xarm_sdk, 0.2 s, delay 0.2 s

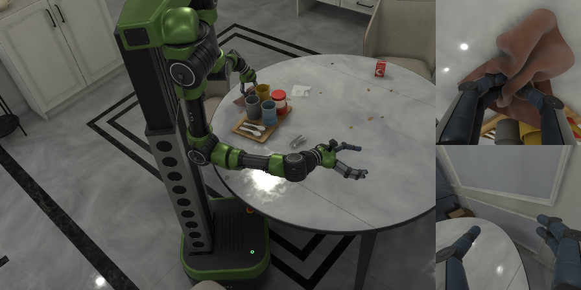R 581 -292 1099, 96 -7 -26, -8 -100 0, 95, tips 0 -57 146, 12 55 146, -12 55 146. L 208 520 770, 0 -21 -98, 100 -1 0, 5, tips 0 15 144, 12 -9 144, -12 -5 146. Base. Camera 277 -1228 2188, -12 70 -71, 99 2 -15
right.set_servo_cartesian([581.4, -291.9, 1099.2, -179.1, -75.2, -5.2])
right.set_gripper_position(640)
right.move_thumb(0.0, -56.9, 145.6)
right.move_index(11.5, 55.3, 146.3)
right.move_middle(-11.5, 55.1, 146.3)
left.set_servo_cartesian([208.1, 520.1, 770.1, -180.0, 12.1, 89.7])
left.set_gripper_position(37)
left.move_thumb(0.0, 15.5, 143.8)
left.move_index(11.5, -9.1, 144.0)
left.move_middle(-11.5, -5.1, 146.5)
base.move(0.0, 0.0, 0.0)

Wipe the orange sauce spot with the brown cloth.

right.set_servo_cartesian([582.5, -289.7, 1099.2, -179.4, -75.2, -5.0])
right.set_gripper_position(642)
right.move_thumb(0.0, -57.5, 145.1)
right.move_index(11.5, 55.9, 146.0)
right.move_middle(-11.5, 55.6, 146.0)
left.set_servo_cartesian([191.8, 492.2, 765.8, -179.9, 12.1, 89.9])
left.set_gripper_position(0)
left.move_thumb(0.0, -8.3, 132.0)
left.move_index(11.5, 6.1, 137.0)
left.move_middle(-11.5, 16.3, 135.0)
base.move(0.2, 0.1, 0.0)
